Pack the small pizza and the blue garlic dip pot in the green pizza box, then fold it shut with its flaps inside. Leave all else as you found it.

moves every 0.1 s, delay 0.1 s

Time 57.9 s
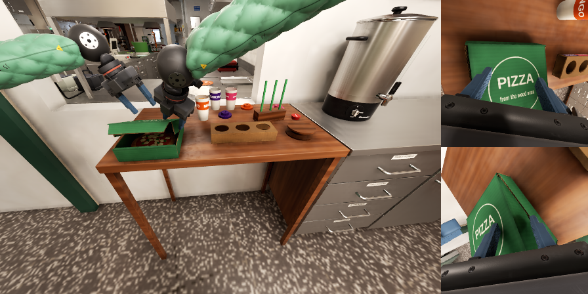C536 R457561369470586542583545468054e588463323 L429554383541591509591460494078e320531291 E502536

R502496499 L531527523493534501504e537499558
R503492499 L525530516494527501500
R504482497499502501504 L516524508497517500500
R505468495497506500500 L509515502499509500500
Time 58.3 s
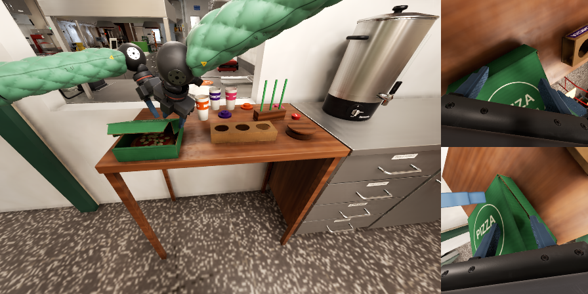C536 R458559369470586542583545468054e588462322 L442566394536591478578458453089e333529313 E502536

R503460490493513499511e496490491 L503506498
R496457485488521498500e482485490
R488463481484527498508e468485492
R481472478482531498500
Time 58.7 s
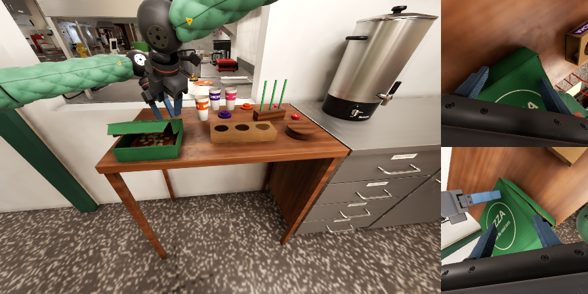C536 R457543365479591537574539445072e587457317 L443569394535591476576458450089e335531317 E502536

R476481476481534498509
R473490474480534498500e449496503
R473501475482531498507e451501506
R474512476484529498500e455506510
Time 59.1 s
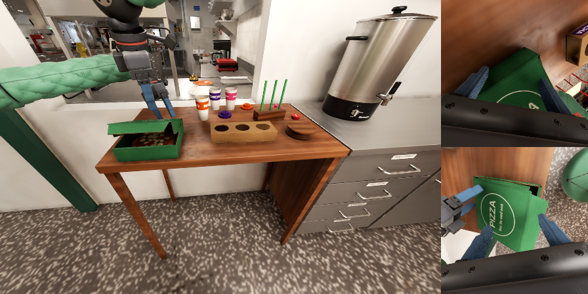C536 R447537355495599515539516409089e571451314 L443569394535590476576457450089e336531317 E502536

R480519482487522498500e464510513
R487519488492514499500
R494513493496507500500
R499505496
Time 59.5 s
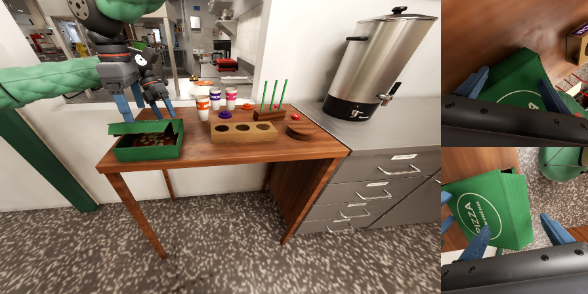C536 R439545349500600500512500401089e557452315 L443570394535591476576457450089e337531317 E502536

hold
hold
hold
R501504500
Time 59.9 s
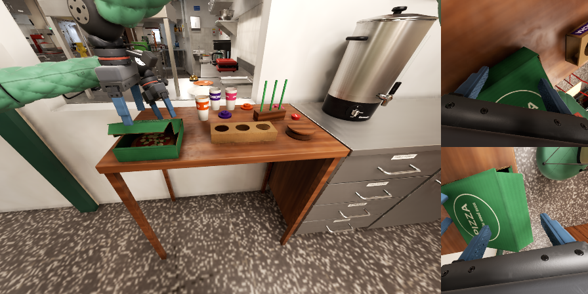C536 R439546348500600500511500401089e556453316 L443569394535591477576458450089e336531317 E502536

R501511500 L501499498500501500500
R501519500501500500500 L502498496
R500522501 L502498495
R500522502502500500500 L501497494
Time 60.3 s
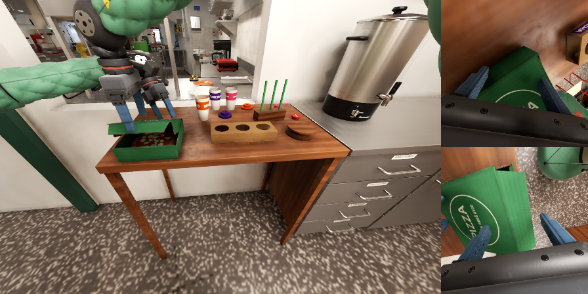C536 R439552349500600500511500401089e555454317 L444569393535591476575457450089e336531317 E502536

R500518504503500501500e490507506 L501497494
R501511506503500501500
R501506507 L501498497
R500506508505500501500
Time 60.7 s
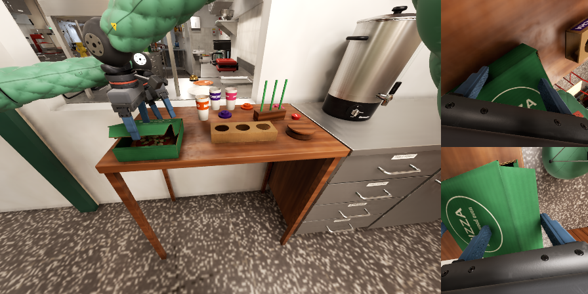C536 R439558351499600504511504401089e553455318 L444569392535591476575458449090e336531316 E502536

R500508510510500501500
R500509511512500501500
R500510512510500501500
R500511513
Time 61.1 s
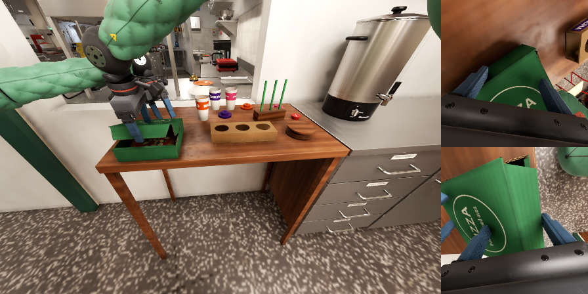C536 R438561355498598518511518402090e550452315 L443569393535591477575458448091e335531317 E502536

R500511513500500500500
R500510510495500500500
R501510506492500499500
R501508501490500499500
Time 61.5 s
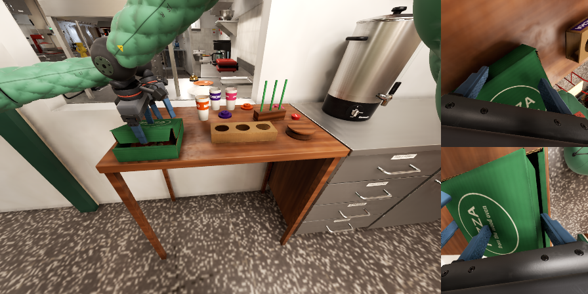C536 R438565359498599517511517402089e548453316 L443569392535591477575458449090e336531317 E502536

R501508496489500499500e500524525
R502508493488500499500e500524525
R502507492487500499500e500525526
R501506493489500499500e500524523
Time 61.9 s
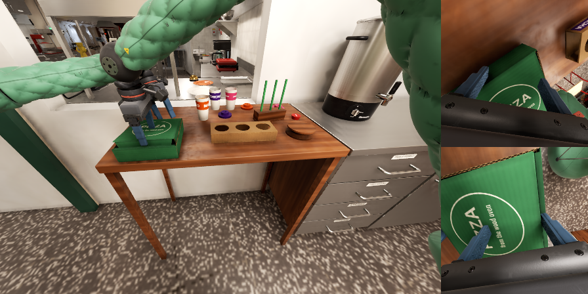C536 R438568358499600505511505401090e549460323 L443569392535591477575458449089e336531316 E502536

R501504496492500499500
R501502497
R501500497498500500500
hold
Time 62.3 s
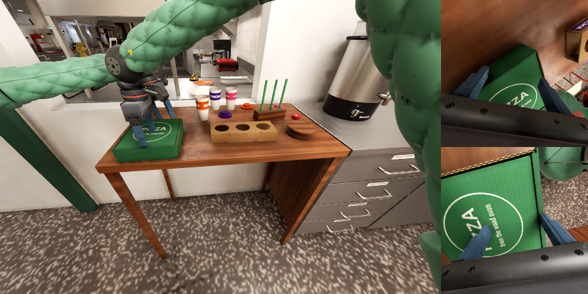C536 R438570357501600494511494401089e550465328 L444569392535591476575458450089e335531316 E502536

hold
R502493498 L500491501
R504483498499500500504 L499482502500500500504
R508467499 L495467504e505489503
R512456499499500500510 L490456504501500500509e504485500
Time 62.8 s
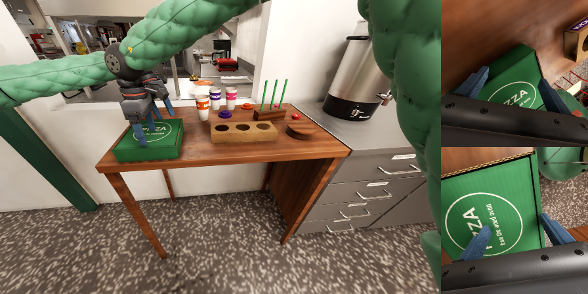C536 R438567357501600494511494401089e552464328 L443566392535590476575457450090e336530316 E502536

R519451500 L483450501e501485496
R526452502500500500508 L476452497500500500508
R533457503e529491491 L469457493
R536465503500500500503e529494492 L467465490500500501503
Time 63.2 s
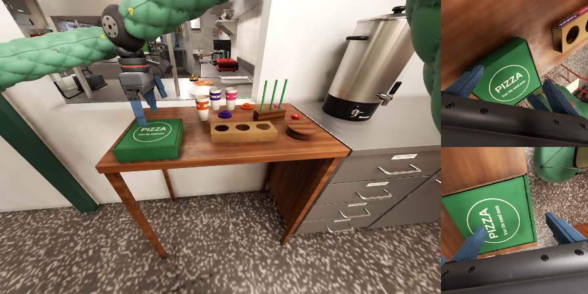C536 R445549357500600493511493401107e561459323 L436548393535591477575458449107e335524313 E502536

R529476502e521498496 L474476490
R520484501 L482484492
R510493500 L491492496
R504497500
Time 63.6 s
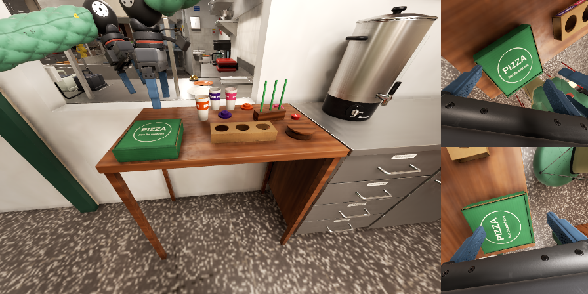C536 R456539359500600493511493401110e573455319 L425537390535591477575458449110e331523308 E502536

hold
hold
hold
hold
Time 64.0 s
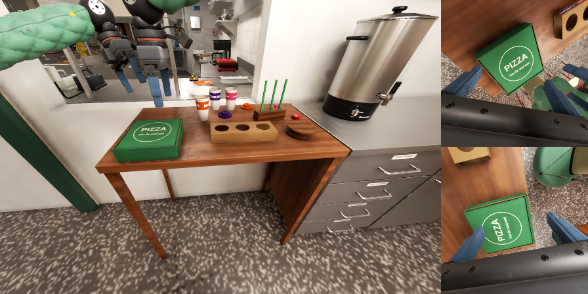C536 R458538359500600493511493401110e574455318 L424536390535591477575458449110e331523307 E502536

L501498498
hold
hold
hold
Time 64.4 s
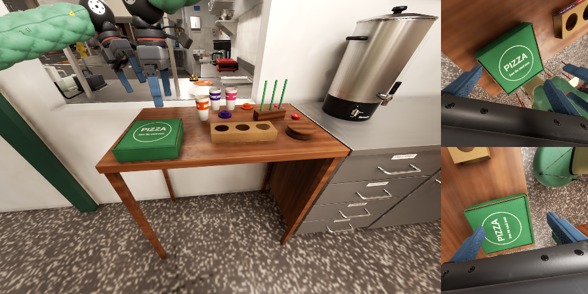C536 R458538359500600493511493401110e574455318 L424536389535591477575458449110e331523307 E502536

hold
hold
hold
hold
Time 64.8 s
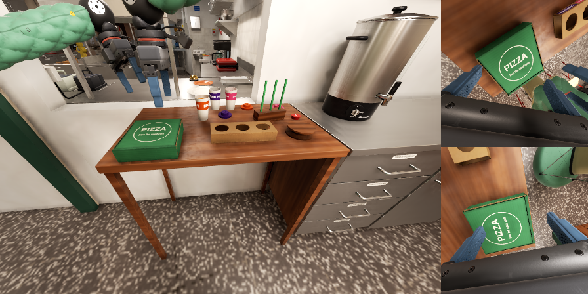C536 R458538359500600493511493401110e574455318 L424536389535591477575458449110e331523307 E502536

done
